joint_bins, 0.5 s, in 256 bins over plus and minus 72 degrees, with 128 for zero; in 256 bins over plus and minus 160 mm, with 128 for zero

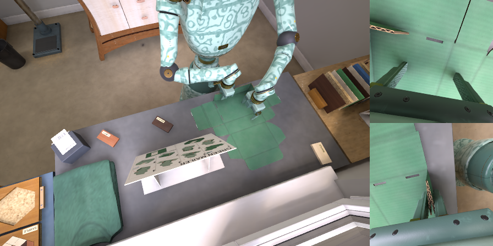R joints 41 22 -70 104 80 -117 21, 349 -68 32, 1 0 -100, -100 2 -1, 13. L joints 54 9 -71 67 80 -101 -6, 475 44 15, 0 0 -100, 100 -1 0, 104. Torso joints 391. Base. Camera 739 -452 872, -34 14 -93, 36 93 0

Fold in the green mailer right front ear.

129 127 128 126 128 128 127 13 128 128 128 128 128 128 128 240 128 128 128 128
